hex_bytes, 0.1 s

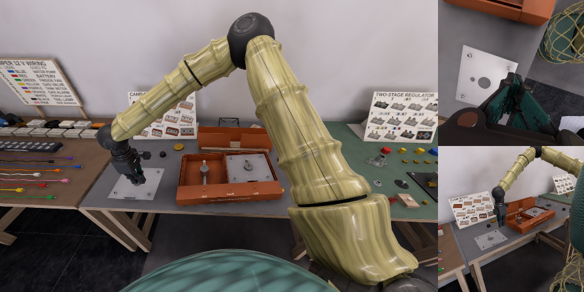R -336 554 396, 0 100 0, -1 0 -100, 0. Base. Head -18 43. Camera 693, 0 68 74, 100 0 0

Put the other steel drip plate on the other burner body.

7D9805813800800800FFF800800800800800
